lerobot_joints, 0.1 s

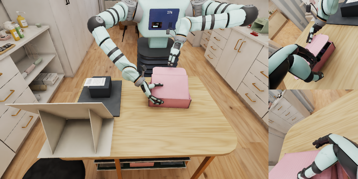R joints 82 51 -109 90 73 10 119, 537 -59 86, -8 96 -25, 83 -8 -56, 79, tips 12 -6 104, 18 86 105, 3 85 105. L joints 91 47 -82 132 82 -86 119, 357 14 172, -17 -7 -98, -93 34 14, 32, tips 13 -17 104, 18 -61 105, 4 -62 105. Torso joints 278. Base. Camera 1079 -216 565, -77 2 -64, 3 100 0
{"right_j1.pos": 82.0, "right_j2.pos": 51.1, "right_j3.pos": -109.4, "right_j4.pos": 90.2, "right_j5.pos": 73.3, "right_j6.pos": 10.0, "right_j7.pos": 118.8, "right_grip.pos": 98, "right_thumb_x.pos": 12.5, "right_thumb_y.pos": -6.3, "right_thumb_z.pos": 103.5, "right_index_x.pos": 17.8, "right_index_y.pos": 85.6, "right_index_z.pos": 105.4, "right_middle_x.pos": 3.3, "right_middle_y.pos": 85.3, "right_middle_z.pos": 105.4, "left_j1.pos": 90.7, "left_j2.pos": 46.9, "left_j3.pos": -82.4, "left_j4.pos": 132.1, "left_j5.pos": 82.3, "left_j6.pos": -86.3, "left_j7.pos": 118.8, "left_grip.pos": 40, "left_thumb_x.pos": 12.5, "left_thumb_y.pos": -16.8, "left_thumb_z.pos": 104.3, "left_index_x.pos": 17.8, "left_index_y.pos": -61.5, "left_index_z.pos": 105.2, "left_middle_x.pos": 3.6, "left_middle_y.pos": -61.8, "left_middle_z.pos": 105.4, "t1.pos": 277.5, "forward.pos": 0.0, "left.pos": 0.0, "turn_left.pos": 0.0}

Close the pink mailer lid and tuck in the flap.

{"right_j1.pos": 81.7, "right_j2.pos": 51.2, "right_j3.pos": -109.1, "right_j4.pos": 90.1, "right_j5.pos": 73.3, "right_j6.pos": 9.9, "right_j7.pos": 118.3, "right_grip.pos": 93, "right_thumb_x.pos": 6.5, "right_thumb_y.pos": -1.8, "right_thumb_z.pos": 103.6, "right_index_x.pos": 17.8, "right_index_y.pos": 85.7, "right_index_z.pos": 105.8, "right_middle_x.pos": 3.3, "right_middle_y.pos": 85.4, "right_middle_z.pos": 105.4, "left_j1.pos": 93.4, "left_j2.pos": 34.6, "left_j3.pos": -89.2, "left_j4.pos": 132.5, "left_j5.pos": 73.8, "left_j6.pos": -99.6, "left_j7.pos": 135.0, "left_grip.pos": 40, "left_thumb_x.pos": 12.6, "left_thumb_y.pos": -16.5, "left_thumb_z.pos": 104.4, "left_index_x.pos": 17.8, "left_index_y.pos": -61.8, "left_index_z.pos": 105.2, "left_middle_x.pos": 3.6, "left_middle_y.pos": -62.0, "left_middle_z.pos": 105.4, "t1.pos": 277.4, "forward.pos": 0.0, "left.pos": 0.1, "turn_left.pos": 0.0}
